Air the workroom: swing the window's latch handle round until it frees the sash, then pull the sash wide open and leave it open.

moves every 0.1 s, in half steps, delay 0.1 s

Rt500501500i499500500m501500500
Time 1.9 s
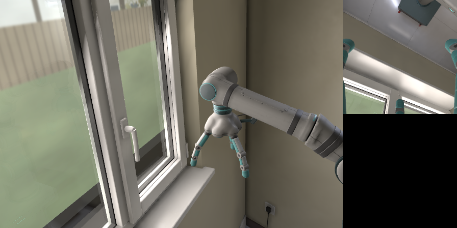C522 R531638472500600500449500414185t500394679i591553679m409553679e604609406

R496498498499504502500t500512500i490494500m510494500
R492496499496510505500
R486492498492516510500t500510499i491495499m509495499
R480490496488522514500t500507499i491495499m509495499
R477486497487528516500t500506500i490494500m510494500
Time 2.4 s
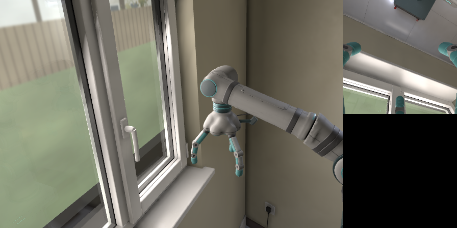C522 R528636471493600495440491421161t500409679i578545679m422545679e603609407

R476486497487528516500t500506500i490494500m510494500
R474484496486528518500t500506500i489494500m511494500
R474484496486528518500t500507500i490494500m510494500
R472482495487528516500t500508500i490494500m510494500
R471482497487528516500t500509500i490494500m510494500
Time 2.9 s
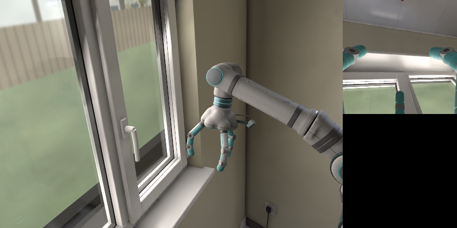C522 R520632470477596487425474440132t500419679i563537679m437537679e603609408

R471482497486526518500t500509500i490494500m510494500
R471482497486526518500t500509500i490494500m510494500
R469480496487528516500t500509500i490494500m510494500
R467480495487528516500t500509500i496498500m504498500
R467480497487528516500t500512500i496498500m504498500
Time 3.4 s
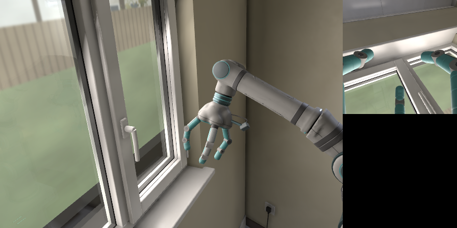C522 R511627468458589484417455466099t500433679i548528679m452528679e604609408

R467480497486528518500t500512500
R465482497486528518500t500503500i494496499m506496499
R464482498487528516500t500512498i481489495m519489495
R464482498487526516500t500505499i494497499m506497499
R462482498488526519500t500502500i506503501m494503501
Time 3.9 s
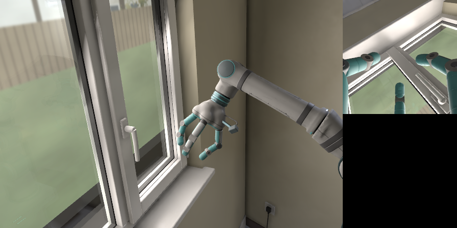C522 R501621468441580486420440495070t500449678i536521676m464521676e607609405

R460484499488528519500
R459484501487528516500
R459486501487528516500
R457490500487528516500
R456490502489528517500
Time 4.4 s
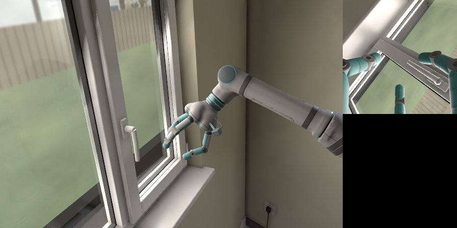C522 R487616468425567496435429526085t500448678i546526678m454526678e611608402

R451494504489528517500
R449496503486528518500
R448502505486528518500
R448506507489526517500
R451512508490522513500
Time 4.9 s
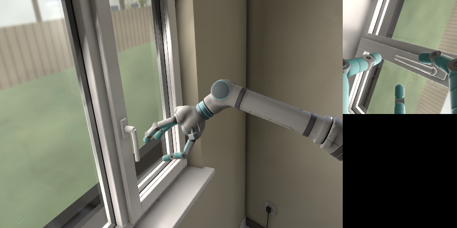C522 R474616469417556508454425548085t500448678i546526678m454526678e612609400

R458512507494518510500
R465512507496514509500
R478510506498508506500
hold
R500500500
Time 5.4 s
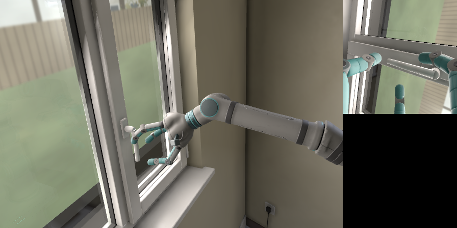C522 R465619471415550516466425557085t500448678i546526678m454526678e610609401

hold
Ri499500500m501500500
R488506504t500511500i490495500m510495500
R469518507
R456528508t500511500i490494500m510494500
R453526509t500511500i490494500m510494500
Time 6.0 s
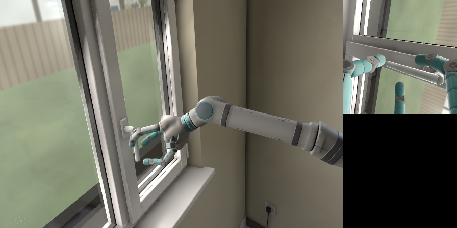C522 R461621472415550516466425557066t500458678i537522679m463522679e607609402

R460522508t500511500i490494500m510494500
R472516506t500511500i490494500m510494500
R486508503t500511500i490494500m510494500
Rt500511500i490494500m510494500
R500500500t500510500i490494500m510494500
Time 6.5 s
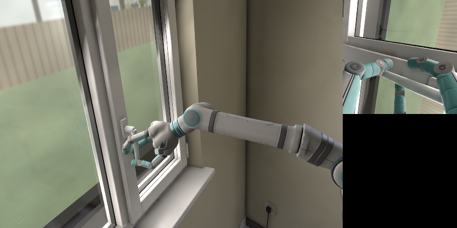C522 R453626474415550516466425557033t500475679i523513679m477513679e600610405

Rt500507497i490494495m510494495
Rt500503500i496498500m504498500
R504498506503500497500t500508496i490494494m510494494
R509498515509500493500t500517491i480488486m521488486
R515496526520500489500t500524485i472484477m529483476
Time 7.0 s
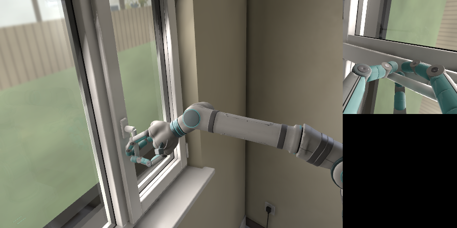C522 R453626475416551517465424555006t500485677i509505675m489507676e600610405

R526492543528500483500t500517490i485492489m520488485
R534486555534500481500t500512494i492497496m513492491
R531480551535502482500i493498496
R527476545537502483500m512492492
R525474540538500481500t500511494i493499496m510493493
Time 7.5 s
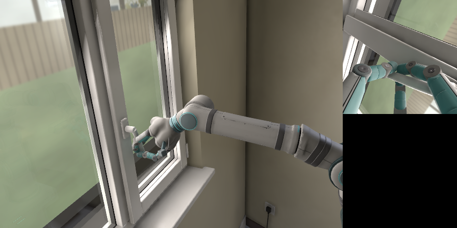C522 R457625482424558530453420536001t500485677i506500672m492506675e599610406

R524472538538500481500t500510495i495500498m508494494
R523468535537502483500t500508496i497501499m506495495
R520466532537500483500t500507496i498502499m505496496
R520462532537500483500t500507497i499502500m504496497
R520458532537500483500
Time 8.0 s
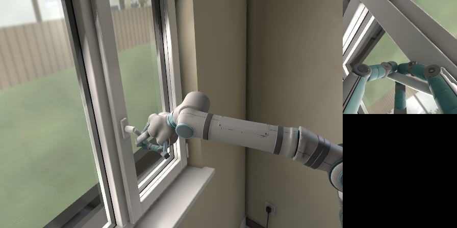C522 R461622488434559547438422511003t500484678i507501673m491506676e598610405

R519456527537500483500
R517454526538500481500i498502500
R516450524538500481500t500507497i499502501m503497498
R515448521537500483500t500506497i500503501m502498498
R514444519537498483500t500506498i501502502m502498499
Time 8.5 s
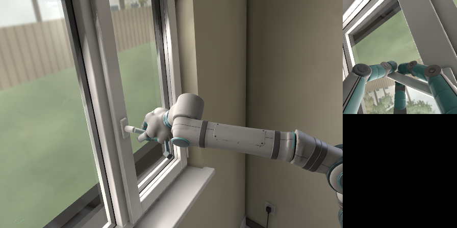C522 R463617492445553564425435489004t500483679i507502674m491506676e596611404

R513442516539498483500t500505498i502503502m500499500
R512442513539498483500t500505498i502502502
R510442513537498483500i502502502m499500501
R509440510537500483500t500506498i502502502m499501501
R506442507536500485500t500505498i503502501m498501501
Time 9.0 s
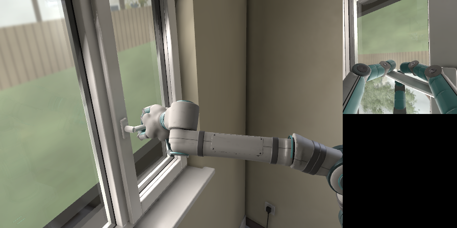C522 R464609495453541578415455472009t500480680i510505677m489506677e596611404

R505446504531498487500t500505498
R506454502521498491500t500505498i504502501m497502501
R507460503t500507497
Rt500508497i502501501m498501501
R507464505t500509496
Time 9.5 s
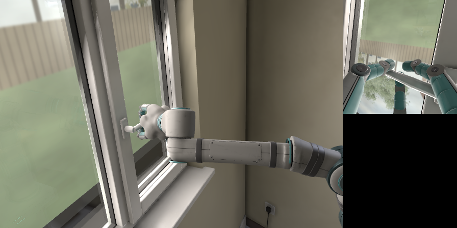C522 R464606495456532584412467466017t500478681i515508679m486508679e595611404

Rt500510495
R510470502506496502500t500511495
R518478499504494502500t500512495
R526488493502492501500
R538498485500488500500t500510495
R554502479497484497500
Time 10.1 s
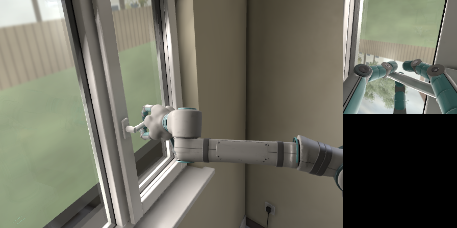C522 R468607494452532582414466462013t500485679i515508679m485509679e600611403

R567500478495478491500t500505497
R575496479496476490500t500502499
R577496481494476487500t500499500m504494496
R572496486493478484500t500498501m505494496
R567498490494480483500t500497502m505493496
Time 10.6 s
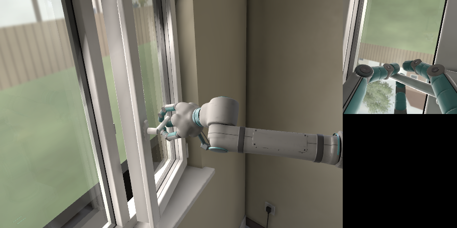C522 R487607489438541567422472445013t500488676i515508679m483511680e624609396

R563498493496480483500t500497502m505494497
R562498495498480484500t500497502m505494497
R564500498497480486500t500497501m506494497
R565500500497480486500t500498501
R567498505499480487500m506495497
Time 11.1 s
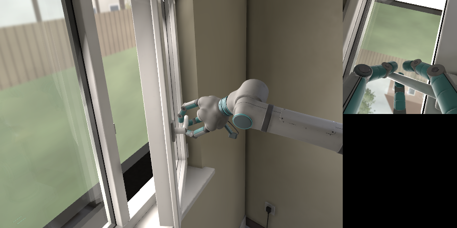C522 R502607487433550555430480432014t500484679i515508679m485508679e631611391

R569500506501482487500
R570500509501482492500
R572500514502482494500m504497498
R573500517503482497500m503498498
R572500520504482500500
